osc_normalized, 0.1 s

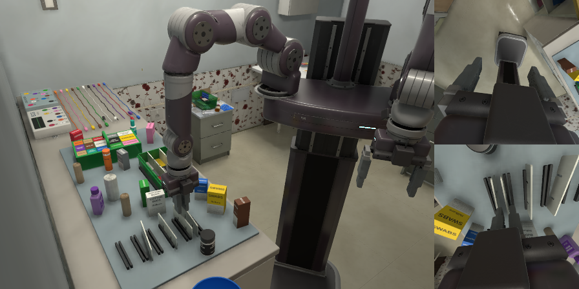R 332 -396 93, 0 0 -100, 78 -63 0, 13. L 336 100 299, 0 0 -100, 0 -100 0, 94. Base. Camera 977 -102 718, -83 -24 -50, -29 96 2

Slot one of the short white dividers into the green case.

[0.002, -0.001, -0.075, 0.000, 0.000, 0.000, 0.72, 0.000, 0.000, 0.000, 0.000, 0.000, 0.000, -1.00, 0.000, 0.000, 0.000]
